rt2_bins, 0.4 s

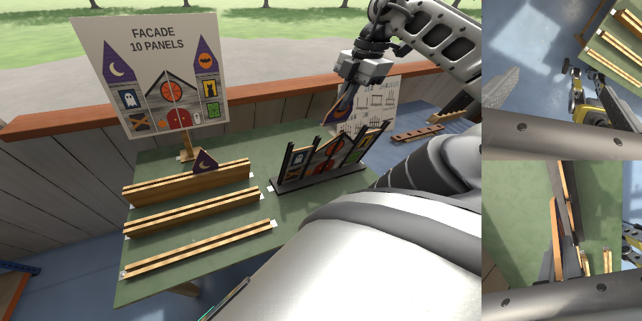R 275 -539 321, 0 1 -100, -95 32 0, 5. L 401 331 559, 0 0 -100, 0 -100 0, 110. Base. Head -37 47. Camera 104 -48 549, 55 -41 -73, -60 -80 0

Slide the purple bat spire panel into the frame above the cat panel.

0 95 57 128 128 128 128 255 128 128 128 128 128 128 0 128 128 128 128 128
